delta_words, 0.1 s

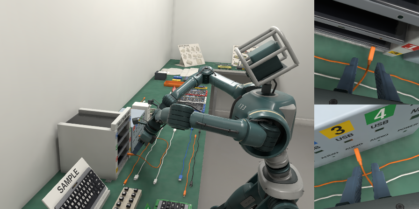R -19 640 1484, -48 86 16, 32 0 95, 18. L -76 648 1261, -50 86 8, 15 -1 99, 30. Base. Camera 1544, 1 31 95, 100 -4 0

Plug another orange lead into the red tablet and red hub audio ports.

R right 29 up 6 away 6 cw 9 L right 24 up 11 near 15 ccw 6 open 2 B500500500
